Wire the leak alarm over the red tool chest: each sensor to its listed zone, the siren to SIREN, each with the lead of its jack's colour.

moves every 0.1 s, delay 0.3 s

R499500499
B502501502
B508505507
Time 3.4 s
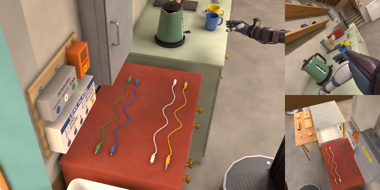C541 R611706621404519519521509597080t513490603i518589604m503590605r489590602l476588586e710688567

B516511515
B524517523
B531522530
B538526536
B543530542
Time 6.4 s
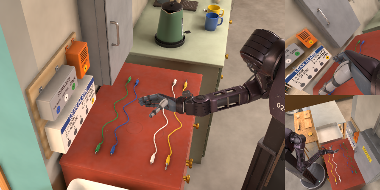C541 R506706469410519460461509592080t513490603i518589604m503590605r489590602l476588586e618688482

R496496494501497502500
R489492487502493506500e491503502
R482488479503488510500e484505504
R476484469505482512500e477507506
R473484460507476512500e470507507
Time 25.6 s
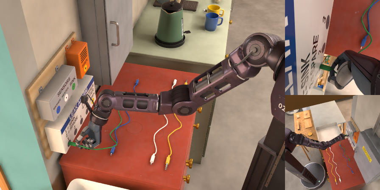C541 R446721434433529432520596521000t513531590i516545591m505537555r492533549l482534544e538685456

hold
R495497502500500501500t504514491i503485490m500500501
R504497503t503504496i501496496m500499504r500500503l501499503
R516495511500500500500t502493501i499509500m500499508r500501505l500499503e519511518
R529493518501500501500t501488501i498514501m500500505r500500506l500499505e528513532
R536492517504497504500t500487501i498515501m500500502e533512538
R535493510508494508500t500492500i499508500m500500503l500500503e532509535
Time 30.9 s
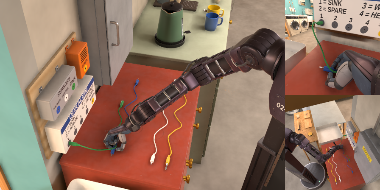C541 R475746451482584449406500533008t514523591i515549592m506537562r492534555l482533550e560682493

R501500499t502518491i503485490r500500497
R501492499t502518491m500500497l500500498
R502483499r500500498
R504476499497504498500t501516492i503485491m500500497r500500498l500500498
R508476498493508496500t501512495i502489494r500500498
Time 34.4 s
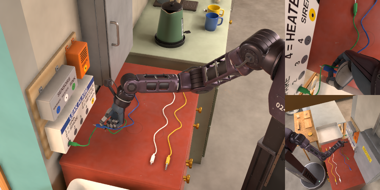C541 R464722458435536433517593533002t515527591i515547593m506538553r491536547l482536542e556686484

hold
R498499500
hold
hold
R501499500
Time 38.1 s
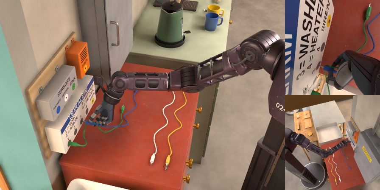C541 R454722461434533432514594532002t515527591i515547593m506538553r491536547l482536542e548683482

R494498501i503486491
R493498501t502517491i504484489
R493498501t503519490i504483488
R495499500t503520488i505481486
R496498499
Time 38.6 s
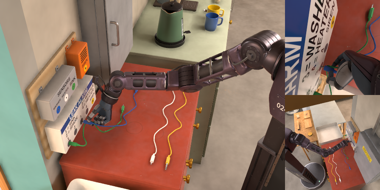C541 R452721462435533432513594532002t514527591i515547593m506538553r491536547l482536542e546682481

hold
hold
hold
R499499499500500500500t503518490i504483488m500500501r500500501l500499501
R501499499t502509495i502493494m500499504r500499503l500500502
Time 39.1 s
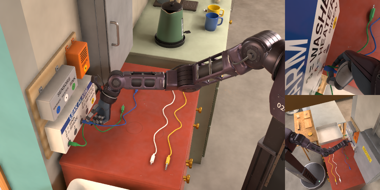C541 R451721462435533432514594532002t514528591i515547593m506538553r491536547l482536542e544681480

R501500498t501499499i500504498m500498508r500498507l501498505
R501499498t500495500i499509499m500500507r500499505
R504499497500502498500t500494501i498509500m499500506l500499503
R508499495499504496500t500495501i498507500m499500505r500500502
R509499494498504495500t500499500m500500504l500500501
R507499495499503496500i500499500m500500503r500500502l500500501
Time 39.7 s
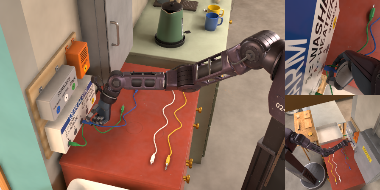C541 R451721462435533432514594532005t514527590i515551591m506536559r492534552l482534547e545682481

R505500497m500500501r500500502l500500501
R503500498500501499500l500500501
hold
Ri500498499
Rm500500499r500499501
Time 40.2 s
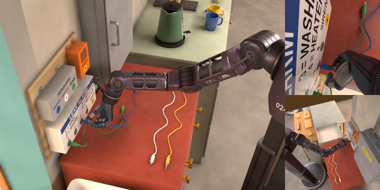C541 R454721460433536435521593530011t514523591i514557592m505537565r492534555l482534548e547683481

hold
Rt500504500i501494500m500500498r500499500l501499501
R501500500r500500499
hold
Rt500502500i500494500
Rt500502500i500494500
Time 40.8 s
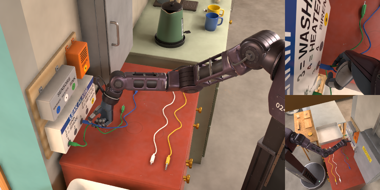C541 R454721460433536435522593530008t514525591i515554592m505536563r492533556l482533550e547683481

Ri501494500
Rt500497500i501493499
Ri501493498
Rt500500499i500497498
R499498499t501507498i502494496m500500499r500501499l500500499
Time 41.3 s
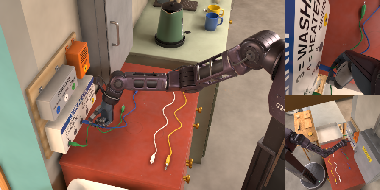C541 R454722461433536435522593530002t514528591i515549593m505536562r492533556l482533550e547683481

R498497499t502514494i503489492m500500498r500500498l500500498
R496497500t503518490i504483487m500500497r500500497
R494498501t503518490i504482487m500500497l501500498
R492498501m500500497r500500498l501501498
R490497501t503517490i504483489r500500498
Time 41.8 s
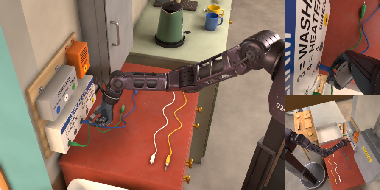C541 R454721461433536435522593530000t514528590i515546592m505536561r492533554l482533549e547683481

R488497502m500500497r500500498l500500498
R487496502r500500498l500500498
R485496502m500500497r500500498
R484496502r500500498l500500498
R485497502t504516490m500500498r500501498l500501498
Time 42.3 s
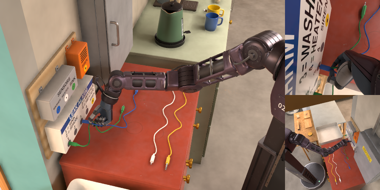C541 R454722461434537435523593529000t513530589i516546590m505537557r492533551l482533546e545682480

Rt506515492i504480486m500501498
hold
Rr500501499l500501499
Ri505480486m500500499
hold
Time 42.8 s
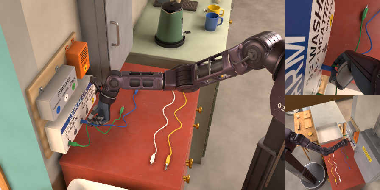C541 R451722461433537435523593529000t510532588i515547593m505538554r492534548l482534543e542680479

R495496501t507512495i504483489m500499500l500500501
R501497502500500500500t505497503i501498498m500499504r500500502l500500502
R507496507501498500500t503479507i498519503m500499507r500499504l501498506
R512493514504496501500t502474506i497526503m500501506l500499504e512496519
R515492516509492503500t502476504i497525502m500500506r500498504e512490526
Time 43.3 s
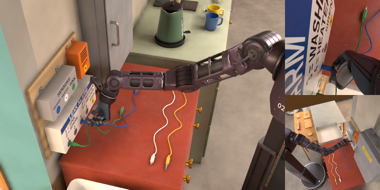C541 R452721461433537435523593529000t510532589i515547593m505538553r492535548l482535543e543681479

R515493512512489504500t500488500i499512500l500500501e511489524
R513495508513486505500t500496500r500500502l500500501e508491518
R510497505514486505500r500501503l501499503
R510498504514486505500
R511498503514486505500l500500501
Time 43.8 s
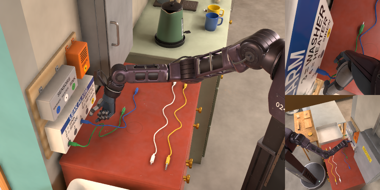C541 R457719468439542433515589543038t513505595i512574596m505537562r492533553l482534548e548678488

R512499502514486505500
R513500501514486505500
R513500500514487505500
R514500500514487505500l500499500
R514501499514486505500
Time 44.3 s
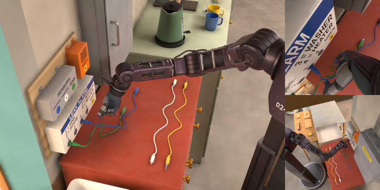C541 R462719470452554431494577564038t512505595i513574596m505537563r492534556l482533550e552676494

R514502498514486505500
R514502498514486505500
R515502498514486505500
R515501498514487505500
R515502497514487505500
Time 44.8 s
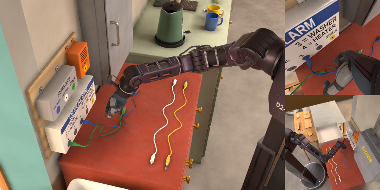C541 R470720470462567436471558577038t512505595i513574596m505537563r492534556l482532550e558674500

R514502497514487505500
R515502498514486505500
R515501498514486505500
R515502498513486505500
R512502497511489504500
